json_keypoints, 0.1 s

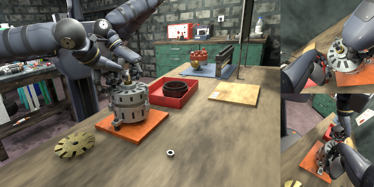R 499 -106 141, 0 0 -100, -30 96 0, 0, tips 17 36 106, 19 57 108, 6 44 65, -10 40 58, -21 40 52. L 460 18 142, 0 0 -100, -86 -52 0, 0, tips 18 -36 106, 19 -57 108, 7 -44 65, -10 -41 57, -22 -41 52. Camera 1002 -344 345, -75 55 -37, 62 78 -9
{"right": {"points": [498.8, -106.0, 260.9, 502.2, -115.4, 140.9, 496.3, -96.3, 140.9], "thumb": [16.9, 36.4, 105.8], "index": [18.9, 56.7, 108.0], "middle": [6.5, 43.5, 65.3], "ring": [-9.6, 40.2, 57.6], "little": [-21.2, 40.0, 52.5]}, "left": {"points": [460.4, 17.5, 261.8, 451.7, 12.8, 141.8, 468.8, 23.2, 141.8], "thumb": [18.2, -36.4, 105.8], "index": [18.5, -56.8, 108.4], "middle": [6.8, -43.9, 65.1], "ring": [-10.0, -41.5, 57.4], "little": [-21.6, -40.7, 52.4]}}

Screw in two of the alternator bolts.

{"right": {"points": [499.5, -106.7, 260.7, 499.9, -116.7, 140.7, 500.0, -96.7, 140.7], "thumb": [20.1, 54.2, 94.3], "index": [22.4, 38.8, 95.5], "middle": [6.5, 43.5, 63.7], "ring": [-10.4, 41.0, 56.7], "little": [-21.0, 40.6, 51.6]}, "left": {"points": [462.1, 18.2, 260.7, 451.5, 16.0, 140.8, 470.9, 20.7, 140.6], "thumb": [20.1, -54.3, 94.7], "index": [22.5, -38.3, 95.6], "middle": [6.8, -43.9, 63.1], "ring": [-10.0, -41.7, 56.8], "little": [-21.6, -41.6, 51.1]}}
